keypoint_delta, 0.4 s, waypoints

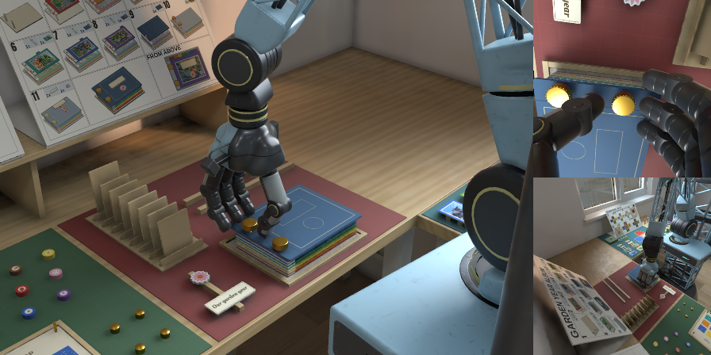R -28 675 1030, 0 100 0, -76 0 65, 36, tips 0 -31 176, 30 28 178, 0 29 178, -30 29 178. Camera 747, 0 50 86, 100 0 0

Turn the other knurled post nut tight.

R503500502515501537479500460t500500500i500500500m500500500r500500500
